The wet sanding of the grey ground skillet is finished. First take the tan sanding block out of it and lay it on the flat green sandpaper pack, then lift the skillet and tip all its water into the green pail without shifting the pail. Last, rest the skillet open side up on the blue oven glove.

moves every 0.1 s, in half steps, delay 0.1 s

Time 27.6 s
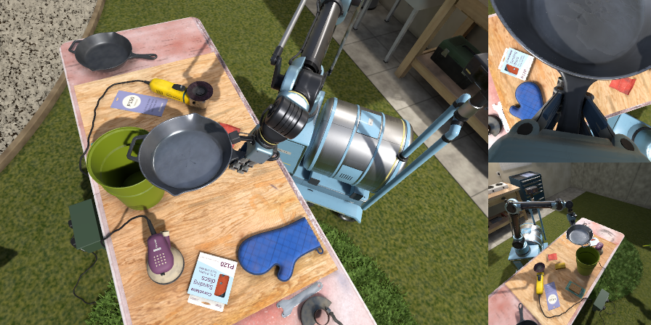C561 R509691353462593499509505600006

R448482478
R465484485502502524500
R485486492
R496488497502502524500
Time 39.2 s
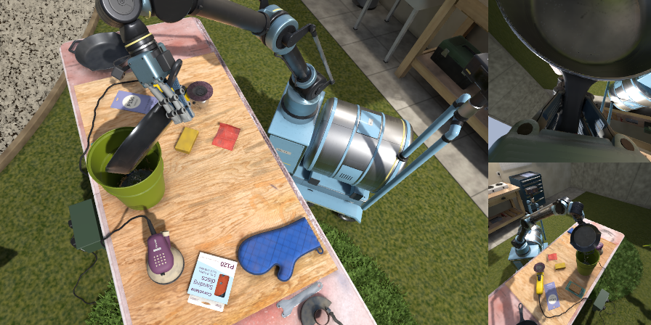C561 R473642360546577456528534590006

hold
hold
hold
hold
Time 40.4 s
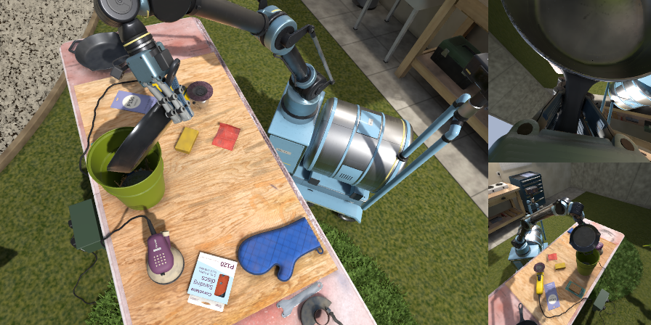C561 R473642361547577456528534590006

hold
R501488502
hold
hold
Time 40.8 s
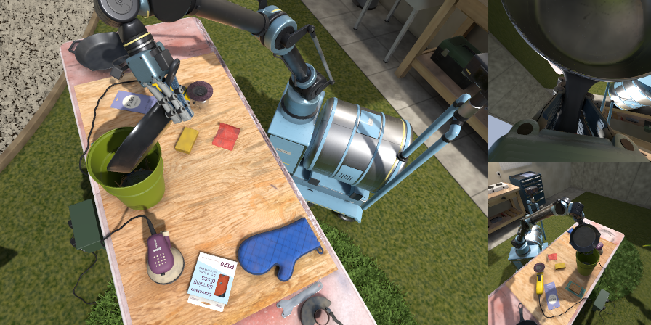C561 R473642361547577456528534590006

hold
hold
hold
hold
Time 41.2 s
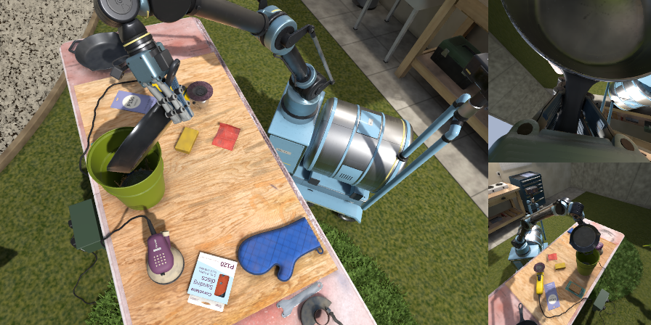C561 R473642360547577456528534590006

hold
hold
hold
hold
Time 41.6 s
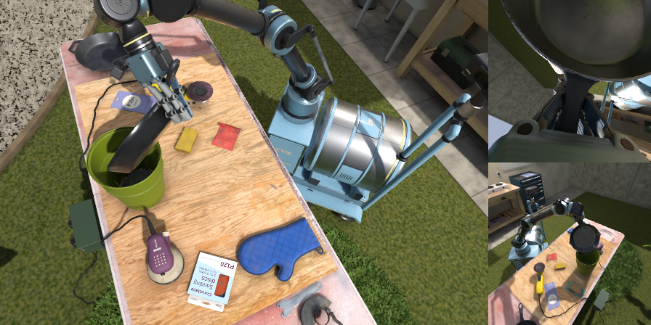C561 R473642361547577456528534590006

hold
hold
hold
hold
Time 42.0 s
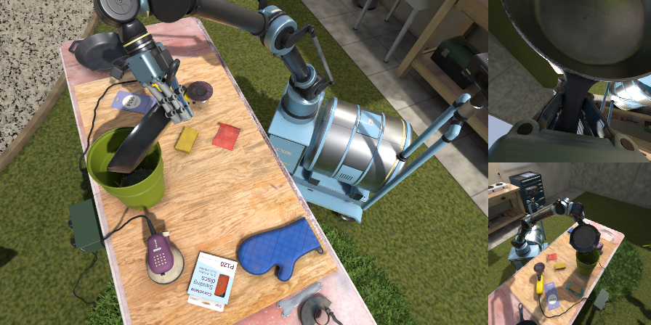C561 R473642360547577456528534590006

hold
hold
hold
R510490497501500520500
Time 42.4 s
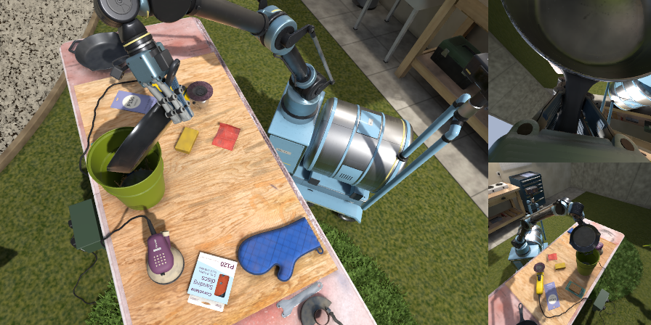C561 R473642360547577456528534590006

R521496493505498527500
R539502484508498536500
R548510479509496543500
R558516473509496547500
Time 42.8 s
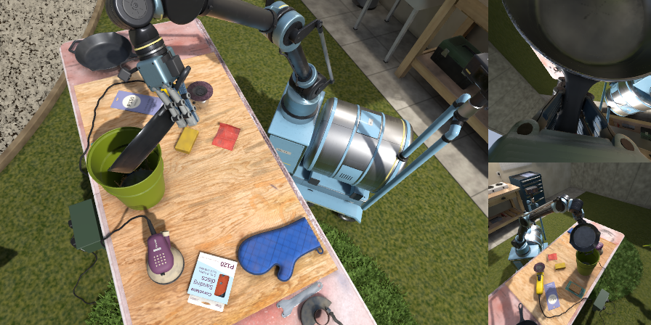C561 R476644359540582460525533591006

R564524471510496549500
R572532466512498548500
R578540463515498549500
R583546460516500548500
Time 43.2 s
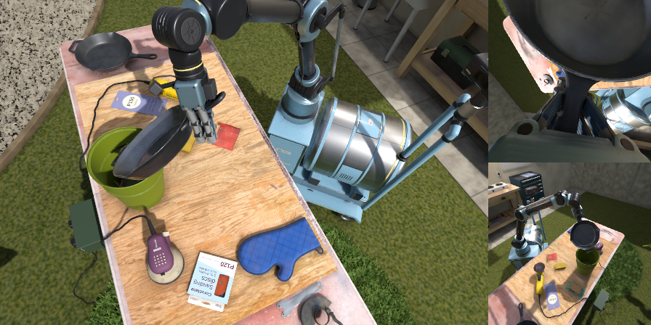C561 R488651353521592467516530594006

R586550457516500548500
R587554456516500546500
R586556457516500546500
R584558458518500547500
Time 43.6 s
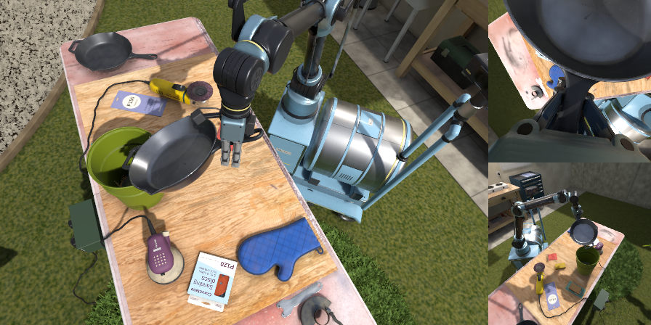C561 R506666343496598480512520597006

R584560458520502546500
R585560455518500542500
R583560456516500539500
R581560457516500539500
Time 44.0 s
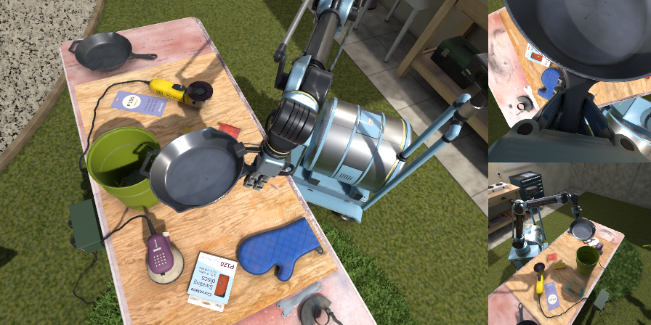C561 R522682334477597492512511599006

R586558457516502539500
R589554455514502535500
R590552452512502532500
R589548450512502530500
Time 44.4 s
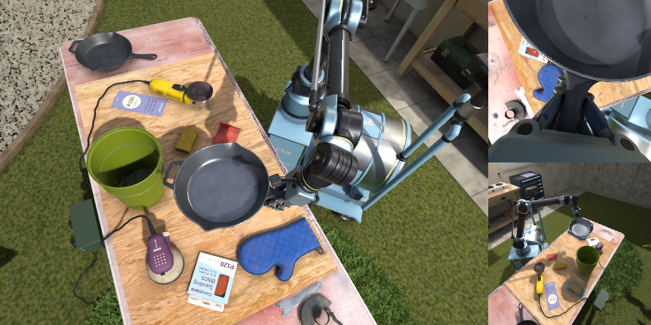C561 R539696325464593502515504599006

R591546449511502528500
R594542450507502526500
R594542447506504524500
R592542451507504521500
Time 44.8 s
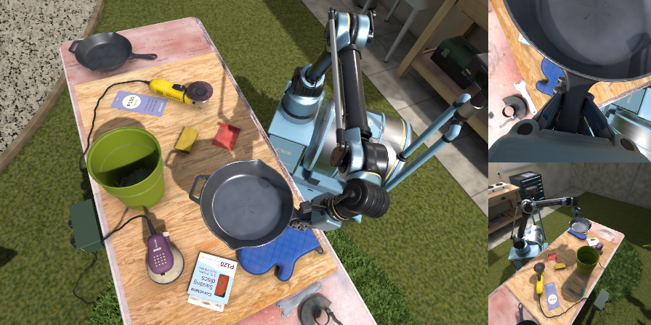C561 R557707315458591506518502598006

R587546451507502521500
R581550457507502521500
R573558459
R564566466507504521500
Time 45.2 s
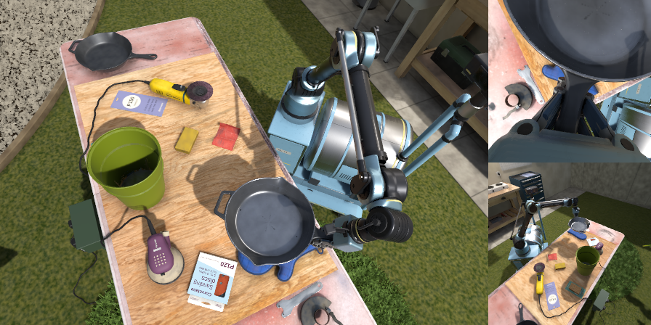C561 R572718306458590508522502598006

R553574472
R541578478507502521500
R534578482
R527574488510500522500
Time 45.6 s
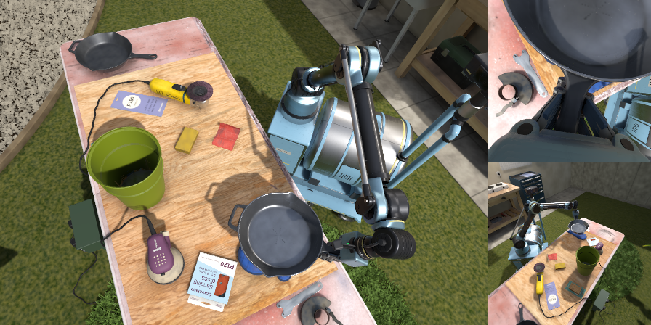C561 R583737299458590509525502597006

R520566491509500520500
R513556495
R510546497509500520500
R506534499508498519500
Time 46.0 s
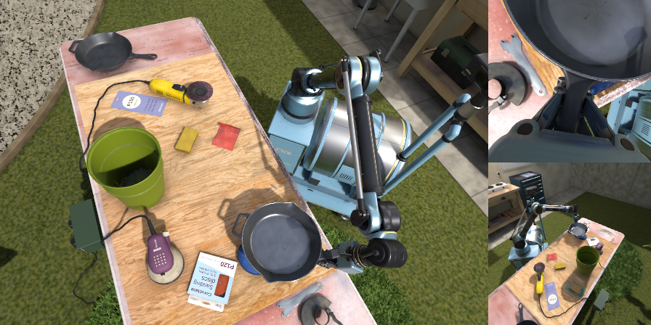C561 R586753297459591509526502597006

R504522500507498512500
R504510500505500509500
R504500500505502504500
R509498500506500503500
